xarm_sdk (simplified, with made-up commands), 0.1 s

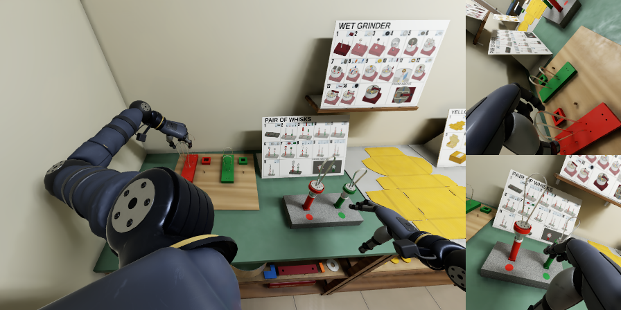R 522 111 189, -8 36 -93, 62 75 23, 96, tips 15 -12 123, 21 106 124, 4 106 125, -13 107 122, -28 104 102. L 187 720 185, 12 23 -97, -88 47 0, 36, tips 15 -11 125, 15 -79 125, 6 -45 63, -10 -42 57, -22 -41 52. Base. Head 61 42. Camera 90 74 680, 36 65 -67, 88 -48 0
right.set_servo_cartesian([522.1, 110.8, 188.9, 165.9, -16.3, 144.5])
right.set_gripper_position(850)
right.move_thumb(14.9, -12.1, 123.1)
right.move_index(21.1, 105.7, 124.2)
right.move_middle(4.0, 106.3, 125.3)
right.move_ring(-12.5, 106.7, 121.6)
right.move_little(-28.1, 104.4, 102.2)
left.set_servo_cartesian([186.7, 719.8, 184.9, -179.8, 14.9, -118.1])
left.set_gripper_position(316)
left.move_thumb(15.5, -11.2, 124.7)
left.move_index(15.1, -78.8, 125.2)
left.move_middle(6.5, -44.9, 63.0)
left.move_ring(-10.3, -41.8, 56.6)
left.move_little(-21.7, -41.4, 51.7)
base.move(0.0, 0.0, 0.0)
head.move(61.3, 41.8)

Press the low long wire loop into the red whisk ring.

right.set_servo_cartesian([522.2, 110.7, 188.9, 165.8, -16.3, 144.5])
right.move_thumb(14.9, -12.0, 123.1)
left.set_servo_cartesian([196.2, 708.0, 201.9, -179.8, 14.9, -119.7])
left.set_gripper_position(182)
left.move_thumb(15.9, -23.5, 123.7)
left.move_index(16.2, -67.2, 123.6)
left.move_middle(6.5, -44.5, 63.5)
left.move_ring(-10.2, -42.8, 55.7)
left.move_little(-21.5, -41.9, 51.2)
